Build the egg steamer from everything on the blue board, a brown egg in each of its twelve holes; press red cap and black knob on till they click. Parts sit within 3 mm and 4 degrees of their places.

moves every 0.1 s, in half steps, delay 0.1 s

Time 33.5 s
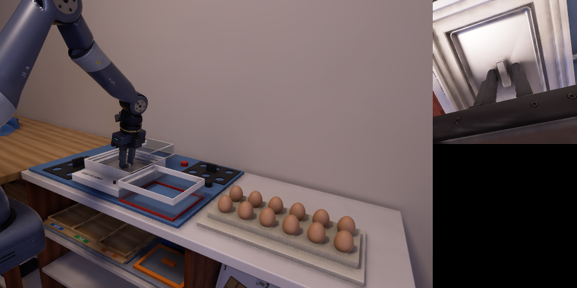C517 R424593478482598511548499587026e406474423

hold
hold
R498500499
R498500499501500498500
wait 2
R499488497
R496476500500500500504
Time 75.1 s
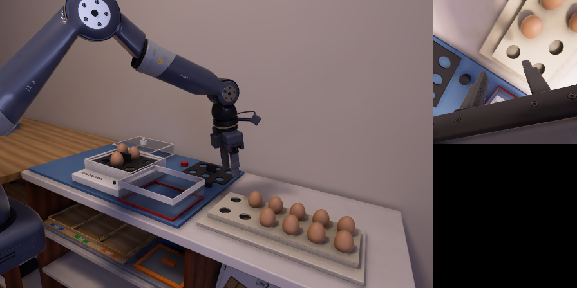C517 R516578439517598507537501407056e436483403

R579518454
R552518468
R526516483
R510510494
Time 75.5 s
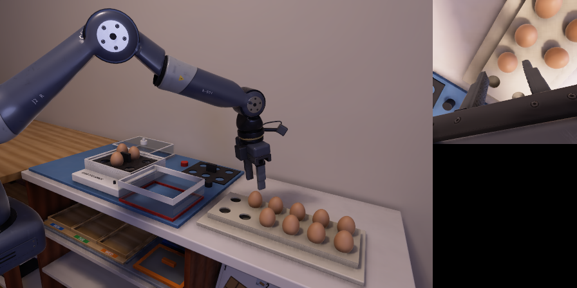C517 R531582431518598508537500407056e446492400

hold
hold
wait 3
R496498500
R495498501
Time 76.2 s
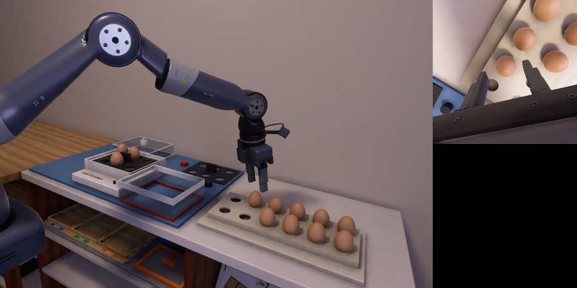C517 R532583430519598508537500407056e447494400

hold
hold
hold
R498514499
R498532499
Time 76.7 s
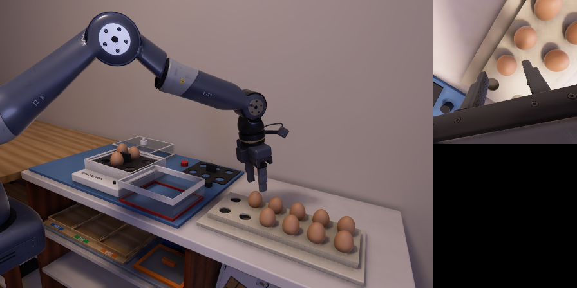C517 R532583431519598508537500407056e447494400

R498548499
R498554499
R498544499
R498528499
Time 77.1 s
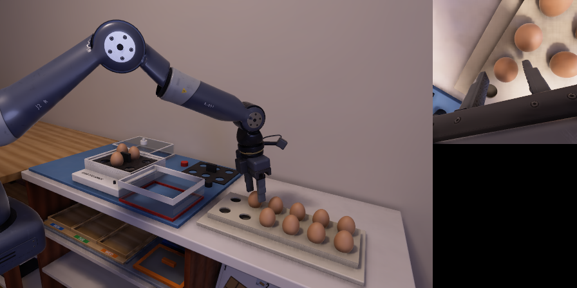C517 R532594430519598507537500407056e450499401

R498512499
hold
hold
R498498499501502498480
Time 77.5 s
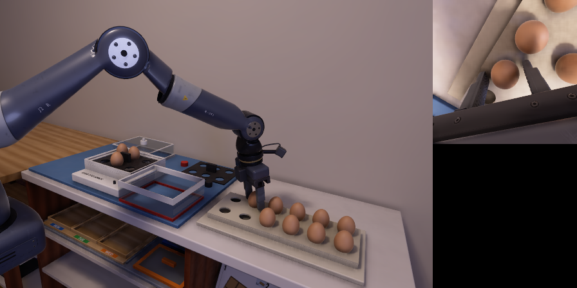C517 R532597430519598508537500407056e451500401

hold
R498498499500500500500
hold
hold
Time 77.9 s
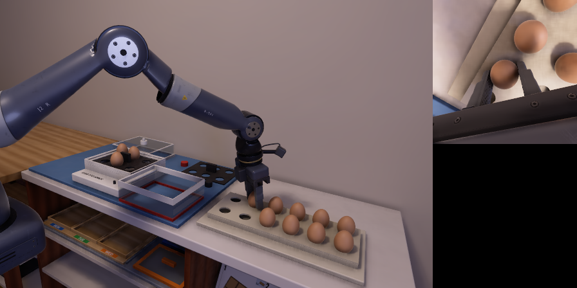C517 R532597430519598508536500407040e451499401

hold
R498484499500500500494
R496468500
R484446504
R462432512
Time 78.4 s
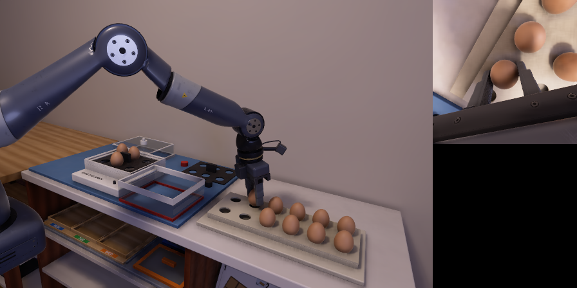C517 R532594430519598508536500407040e450498401

R434430526
R404440536
R388456540
R384468543
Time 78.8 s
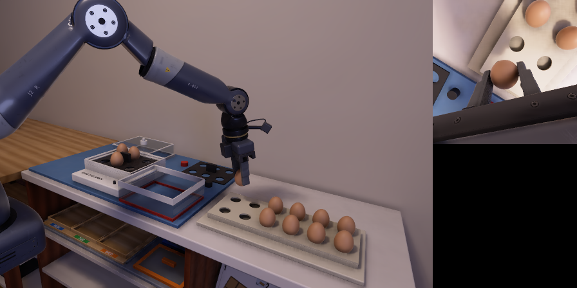C517 R515579437520598508536500407040e434480402

R383474544
R384474543
R384476543
R382478542
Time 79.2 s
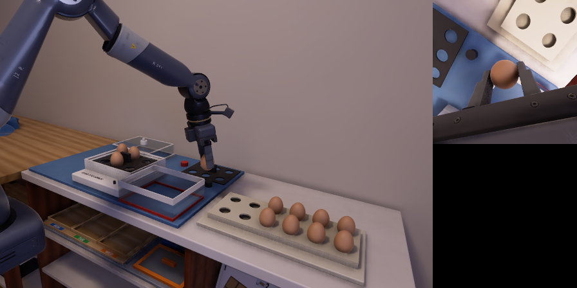C517 R490574446520598507536500407040e418469403

R381478543
R384476543
R383476544
R384478543
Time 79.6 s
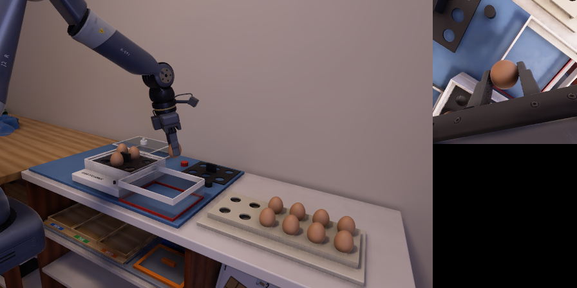C517 R464569455520598507536500407040e403463402

R380478545502500501500
R384478543
R383478544
R383482544
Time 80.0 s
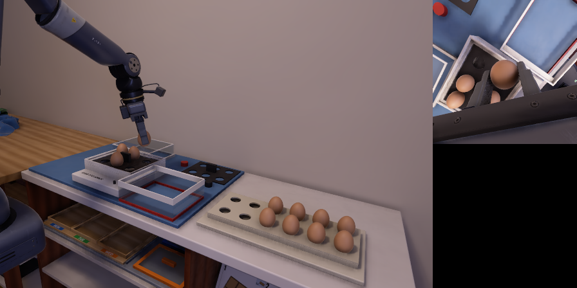C517 R438564464520598508536500407040e391459401

R383496544
R386512544
R407540535
R435560524
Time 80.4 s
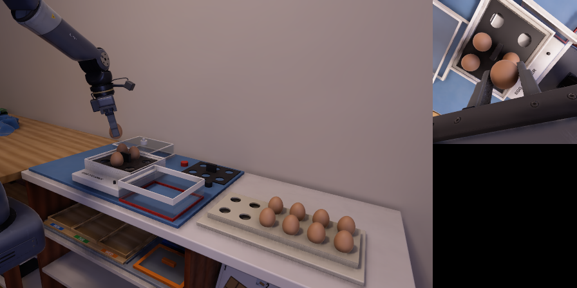C517 R417564473520598508536500407040e385459402

R466558515
R488538505
R498518499
R501506498
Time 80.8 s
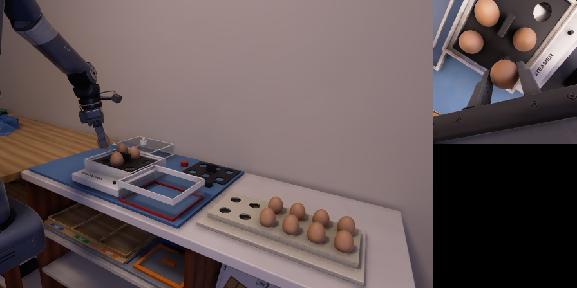C517 R407575476519598507536500407040e384462410

hold
hold
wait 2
R503498499
R504498498
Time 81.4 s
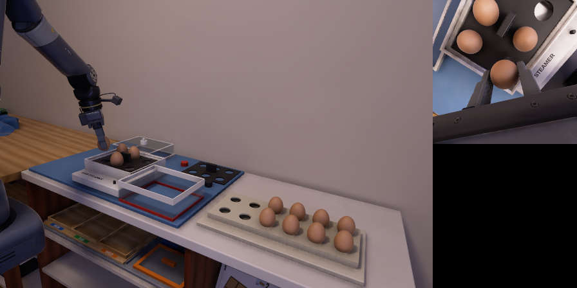C517 R407576476519598508536500407040e384462411

hold
hold
hold
R501508498
R501520498
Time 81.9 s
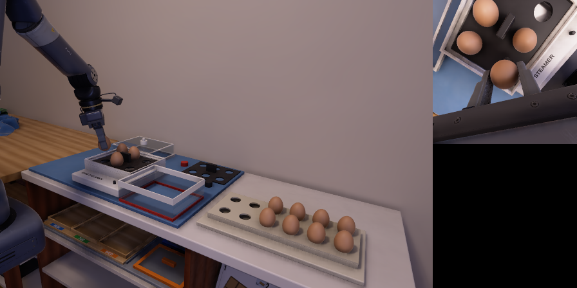C517 R408576476519598508536500407040e384462411

R501532498500498500500
R501540498
R501536498
R501528498
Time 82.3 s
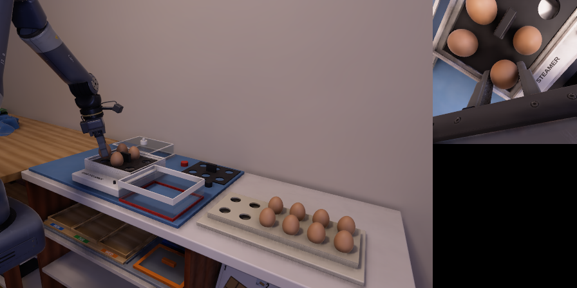C517 R408585476519598508537500407040e385465417

R501520498
R499516497
hold
R499504497500500500510
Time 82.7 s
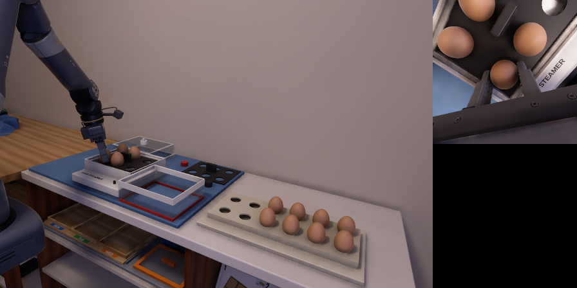C517 R408588476520598508537500407040e386466419

R499504497500500500509
hold
hold
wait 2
R501490498
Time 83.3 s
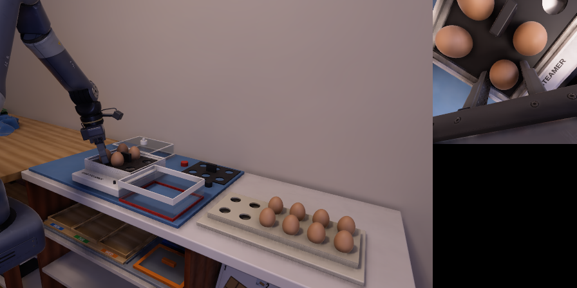C517 R408588476520598508537500407049e386466419

R501476498
R501458498
R500446500
R500436500
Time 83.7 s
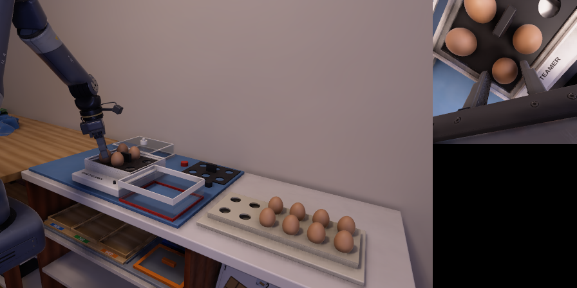C517 R408580476520598508537500407049e385463414

R501432498
R501448498
R501470498
R501486498
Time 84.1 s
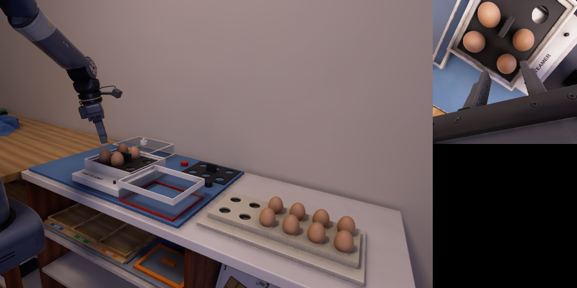C517 R408570476520598508537501407049e383461407

hold
hold
hold
B500496500
B500486500
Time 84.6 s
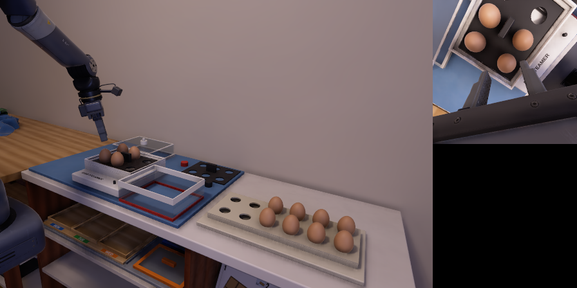C517 R408569476520598508537500407049e384460406

B500472500
B499458500
B499447499
B499441499
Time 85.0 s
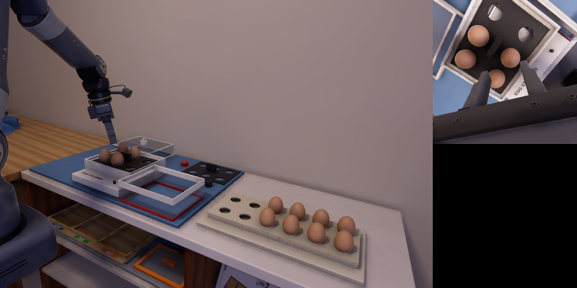C517 R423569467520598508537500407049e398460398

B499442500
B499446500
B499453499
B500464499
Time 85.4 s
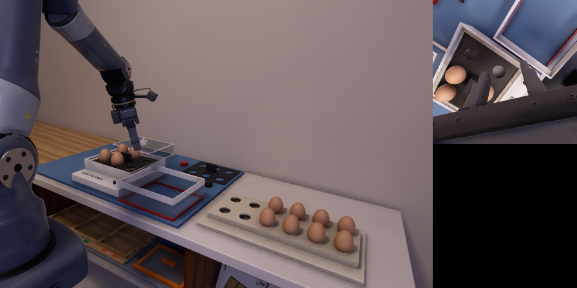C517 R442569457519598508537500407049e414460389

B500477500
hold
hold
hold
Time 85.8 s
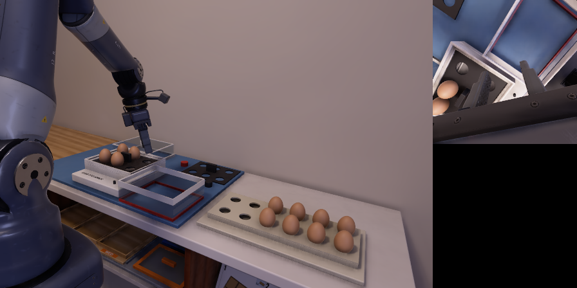C517 R449569453519598508536500407049e424460383

hold
hold
hold
R514500492500500500507
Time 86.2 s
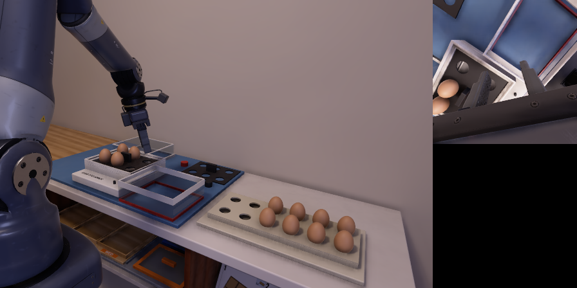C517 R449569453520598508536500407049e424460384

R532502482
R559506467499500502500
R583510454498500503500
R600512445498500508500
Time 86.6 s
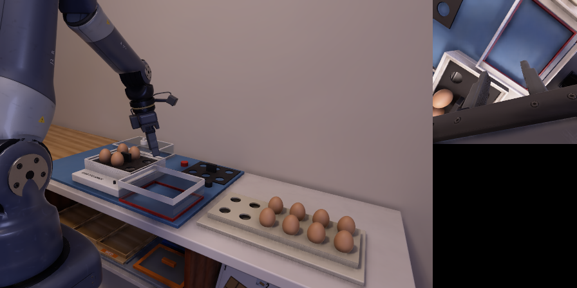C517 R460570447518598507537500407056e428460382

R610512440498500508500
R614514437496500507500
R614514437496500507500
R615514436495500509500
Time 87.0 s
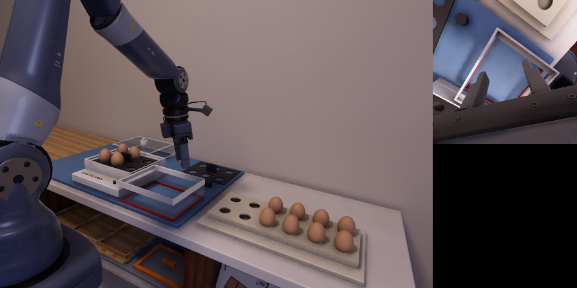C517 R481573436513599505537500407056e435461380

R615514436495500509500
R611514438496500507500
R614514437496500507500
R611514438496500507500
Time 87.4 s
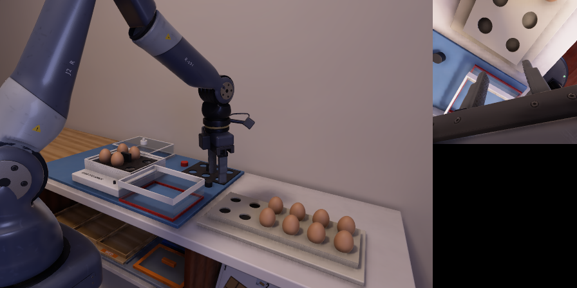C517 R506576423506600503537500407056e449465380

R610516440496500507500
R603520445497502505500
R590524451498502503500
R560522466499500502500
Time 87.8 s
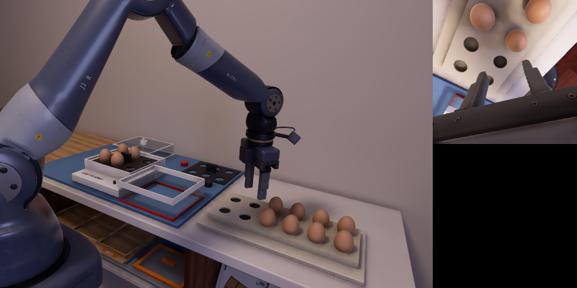C517 R532581409500600501536501407056e469475378

R532518482
R513510494498500499500
hold
hold
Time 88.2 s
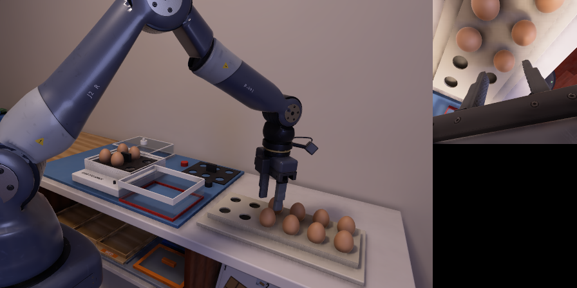C517 R536584407499600500536500407056e473478378

hold
hold
hold
R496498500
hold
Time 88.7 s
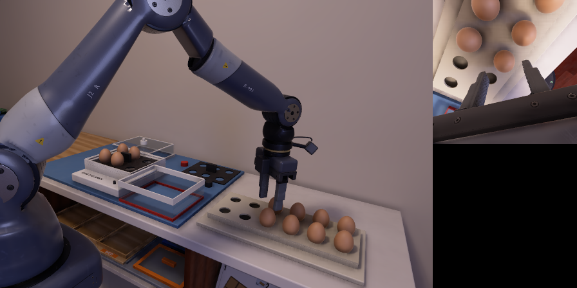C517 R536584407500600500536500407056e473478378

hold
hold
R497514501
R497532501
R497550501
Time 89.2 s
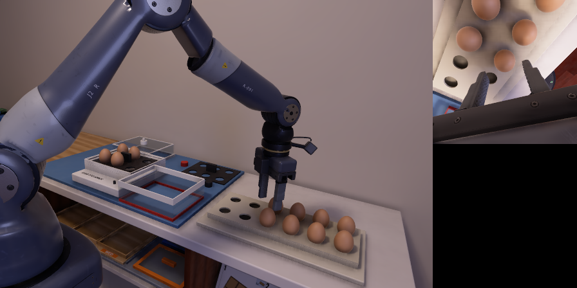C517 R536586407500600500536500407056e474479378

R498556499
R498544499501500498500
R498528499
R498512499
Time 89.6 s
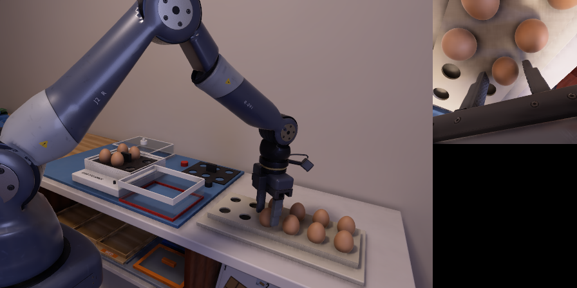C517 R536596407500600500536500407056e478483380

hold
hold
R498498499500500500480
hold
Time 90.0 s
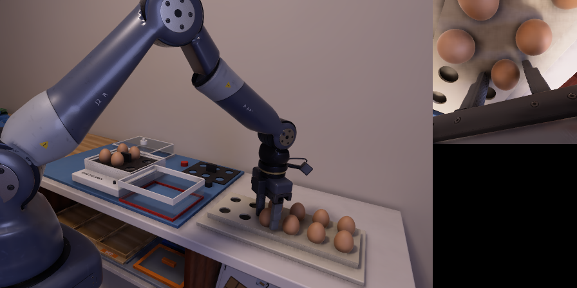C517 R536597407500600500536500407051e478484380

hold
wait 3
R500500500500500500494
hold
hold
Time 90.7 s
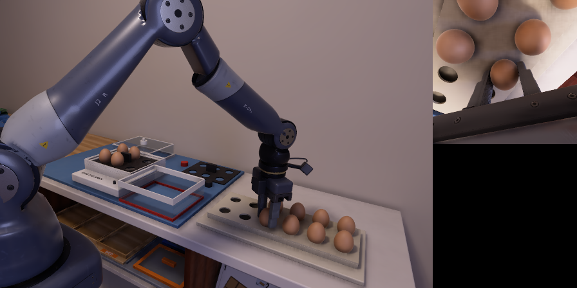C517 R536597407500600500536500407040e478484380

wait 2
R499488502
R496472502
R489450507
R474436517
R447438538
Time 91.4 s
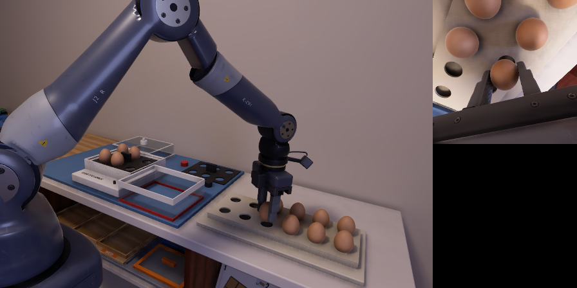C517 R534589408500600500536500407040e473479379

R421450558
R410464570
R403472573
R404480571
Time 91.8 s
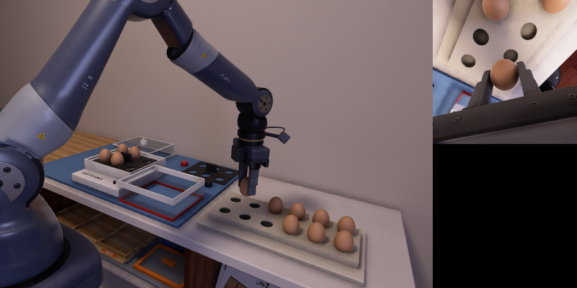C517 R517580421501600500536499407040e460471383

R405484574
R404486576
R403488573
R402486572
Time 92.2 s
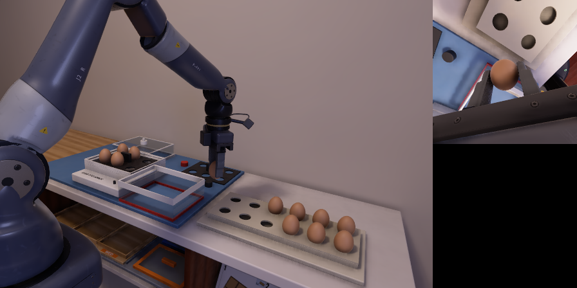C517 R499577435501600499536499407040e452469387

R403486573502500501500
R406486572
R405484574
R402486575
